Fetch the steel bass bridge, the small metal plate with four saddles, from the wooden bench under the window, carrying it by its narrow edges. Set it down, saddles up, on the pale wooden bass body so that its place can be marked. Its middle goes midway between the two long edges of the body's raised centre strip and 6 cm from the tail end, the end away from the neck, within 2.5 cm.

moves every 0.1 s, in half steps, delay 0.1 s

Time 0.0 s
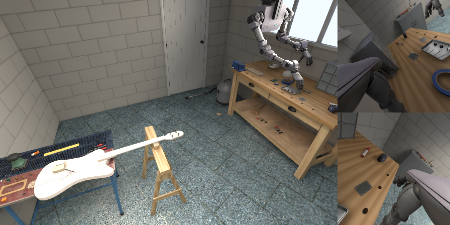C536 R807729649499600499531500405096t515488623i526605624m505606625r484606622l460602603e750659733 L882713751500600500468500595096t515512623i526395624m505394625r484394622l460398603e851657852

hold
B504497500
B515490500
B529482500
B539475500
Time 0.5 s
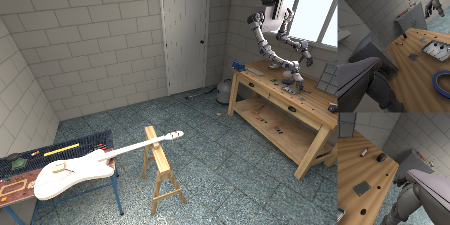C536 R806729645499600499531500405096t515488623i526605624m505606625r484606622l460602603e749659731 L881713747500600500468500595096t515512623i526395624m505394625r484394622l460398603e851657849

B543472500
B539475500
B530481500
B516490500
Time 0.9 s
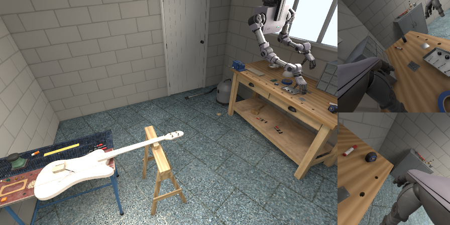C536 R801728624499600499531500405096t515488623i526605624m505606625r484606622l460602603e744659711 L876713726500600500468500595096t515512623i526395624m505394625r484394622l460398603e846657830

hold
hold
hold
hold
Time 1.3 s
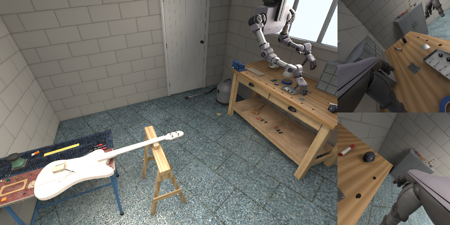C536 R801729622499600499531500405096t515488623i526605624m505606625r484606622l460602603e743659707 L875713724500600500468500595096t515512623i526395624m505394625r484394622l460398603e845658825

hold
R486492501500504500500 L496508480500496500500t500499500i500501500m500501500r500501500
R470482501499508503500 L493518455500494500500t500496501i500504501m500504500r500504500l501503502
R455474501500510504500 L488530432500490500500t500493501i499507501m500508500r501508500l501505503
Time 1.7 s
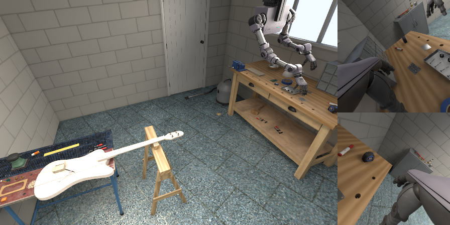C536 R799727622499600499529500404096t515488623i526605624m505606625r484606622l460602603e743659708 L875714721500600500466500594096t515511623i526396625m505394625r484394622l460398603e843659823

R450468505499512503500 L488538421500488500500t500492501i499507501m500510500r501510500l502508504
R444464510499514503500 L485546409500486500500t500493500i499505500m500505500r500505500l501503502
R439458515500514504500 L483554403499486498500t500495500i500504500m500505500r500505500l501503501
R436452519498514505500 L483560403499486498500t500497501i500501500m500501500l500502501
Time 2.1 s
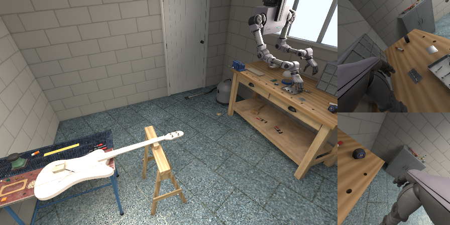C536 R788720624497600498520499402096t515488623i526605624m505606625r484606622l460602603e738664714 L872723704499600500458500591084t515502624i525404626m505403625r485404622l462405607e829671802

R435450526498516505500 L484566412499488498500t500488501i500506501m500505500
R432450536500516504500 L486576417499488498500t500499500i500499500m500501500
R438448538499514503500 L490580431499486498500t500494500i500503500m500502500
R441448541499514503500 L493580449499488498500t500506499i500499499m500499500
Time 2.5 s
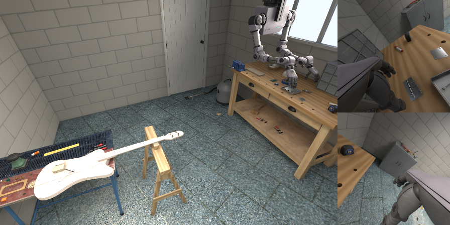C536 R774709629494600497510498400096t515488623i526605624m505606625r484606622l460602603e732669724 L869738686500600500450500587074t515496625i525406626m505407625r485406622l462407608e821674780

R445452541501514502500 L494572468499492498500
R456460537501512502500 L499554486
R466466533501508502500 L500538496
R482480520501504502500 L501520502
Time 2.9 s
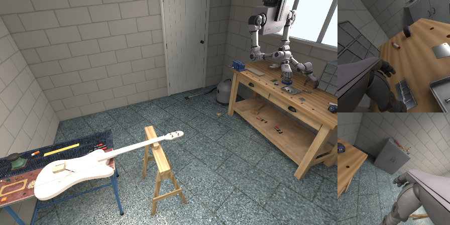C536 R764700638493600497500497400096t515488623i526605624m505606625r484606622l460602603e726672732 L868751679500600500446500584079t515500624i525406625m505406625r485406622l462407608e821672767

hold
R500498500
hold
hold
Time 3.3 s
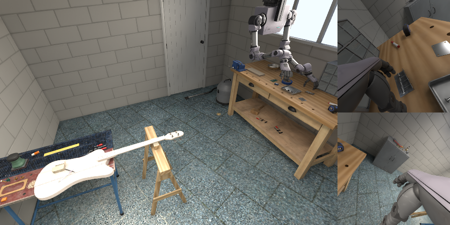C536 R762698640492600497499497400096t515488623i526605624m505606625r484606622l460602603e725672734 L868753679501600500446501584079t515500624i525406625m505406625r485406622l462407608e821672766

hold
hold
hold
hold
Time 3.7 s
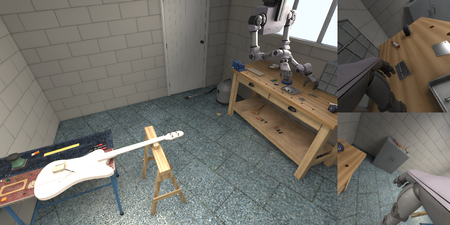C536 R762698640492600497499497400096t515488623i526605624m505606625r484606622l460602603e725672734 L868753680501600500446501584079t515500624i525406625m505406625r485406622l462407608e821672766

B504499500
B516497500
B532495500
B543493500
B543492500
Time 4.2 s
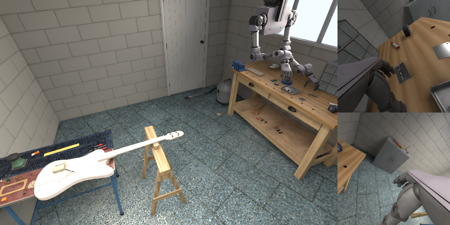C536 R763698634492600497499497400096t515488623i526605624m505606625r484606622l460602603e726672728 L869753674500600500446500584079t515500624i525406625m505406625r485406622l462407608e822672760

B534493500
B518496500
hold
hold
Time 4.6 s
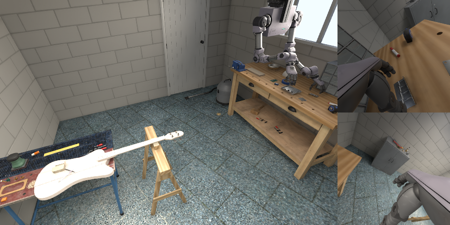C536 R765698618492600497499497400096t515488623i526605624m505606625r484606622l460602603e729672713 L871752658501600499446501584079t515500624i525406625m505406625r485406622l462407608e824672745

hold
R499500498
hold
hold
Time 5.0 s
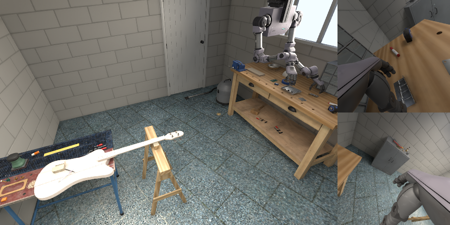C536 R765698619492600497499497400096t515488623i526605624m505606625r484606622l460602603e728672714 L871753659501600500446501584079t515500624i525406625m505406625r485406622l462407608e824672746

hold
L501510497t500497500i500503500m500502500r500502500l500502501
L501522497t500495500m500501500
L501534497t500498500i500502500m500501500r500501500l500501500
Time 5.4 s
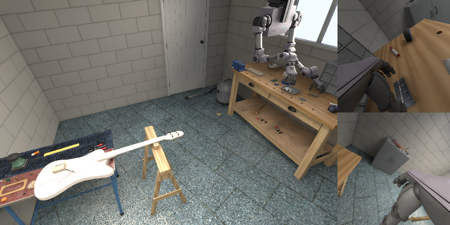C536 R765698619492600497499497400096t515488623i526605624m505606625r484606622l460602603e728672713 L871754659501600500446501584077t515499624i525408625m505407625r485407622l462408608e824672745

L500538500m500502500r500501500
L499534498
L500528500m500501500l500501501
L500518500l500500501
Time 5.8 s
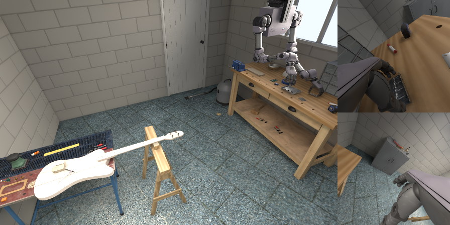C536 R765698619492600497499497400096t515488623i526605624m505606625r484606622l460602603e728672713 L871762658501600500446500584074t515498624i525409625m505409625r485408622l463409608e827671741

L500512500
L500506500
hold
hold
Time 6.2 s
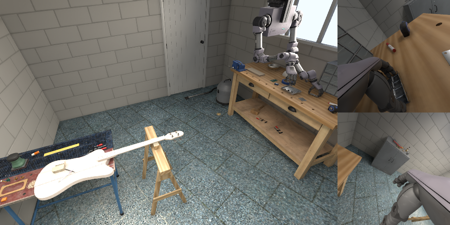C536 R765698619492600497499497400096t515488623i526605624m505606625r484606622l460602603e728672713 L871763658501600500446501584074t515498624i525409625m505409625r485408622l463411609e828671739

Lt500499500
Lt500497500i500503500m500502500r500502500l500501500
Lt500494500i499506500m500505500r500505500l501504500
Lt500491500i499509500m500509500r501508500l502507500
Lt500488500i499511500m500512500r501510500l502507499
Lt500494500i499506500m500500501r500505500
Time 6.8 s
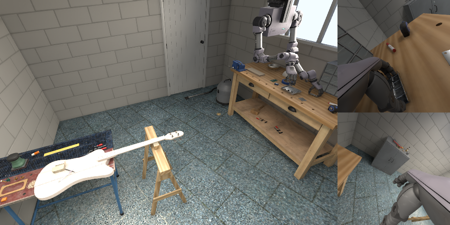C536 R765698619492600497499497400096t515488623i526605624m505606625r484606622l460602603e728672713 L871763658501600499446501584067t515494624i524414625m505412625r486413622l464417611e828671739

Lt500499500i500501500m500501500r500505500l500500499
Lt501483499i499508499m500504499l500499500
Lt502467495i499517498m500509499
Lt503455489i498524496m500513498
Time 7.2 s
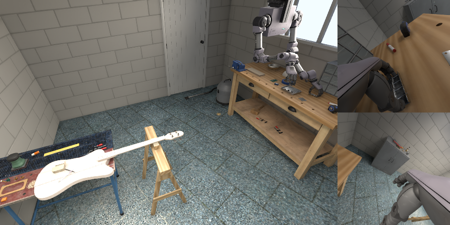C536 R765698619492600497499497400096t515488623i526605624m505606625r484606622l460602603e728672713 L871763658501600499446501584063t515493624i524417625m505413625r486420622l465420609e828671739

hold
hold
hold
hold
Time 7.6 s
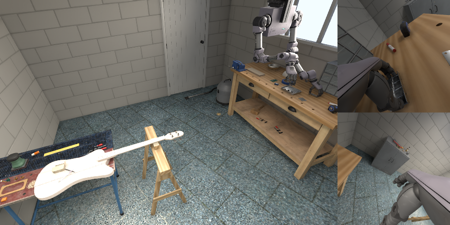C536 R765698619492600497499497400096t515488623i526605624m505606625r484606622l460602603e728672713 L871763658501600499446501584062t512491624i524416625m505411625r486421622l465420609e828671739

L500498500t505460490i498522496m500513498
L500490500t505462492i498521497
L500476500t505465493i498520498m500512499
L499464498t505467494i499519498
L500450500t505468494m500511499
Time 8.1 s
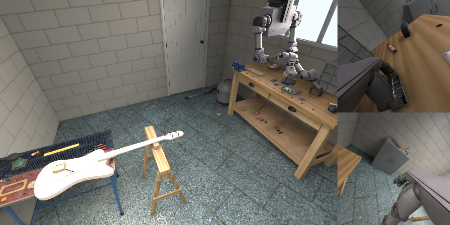C536 R765698619492600497499497400096t515488623i526605624m505606625r484606622l460602603e728672713 L871761659501600500446501584062t512491624i524416625m505411625r486421622l465420609e827671741

L499440498
L500438500t505467494
L500442500t505465493i498520497m500512498
L502450499t505463492i498522497m500513498
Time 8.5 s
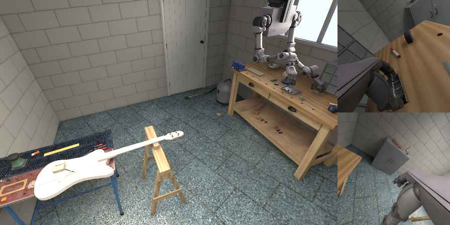C536 R765698619492600497499497400096t515488623i526605624m505606625r484606622l460602603e728672713 L871749659501600499446501584062t513490624i524416626m505411626r486421622l465420609e824673747

L499460498t505462491
L499478498
hold
hold
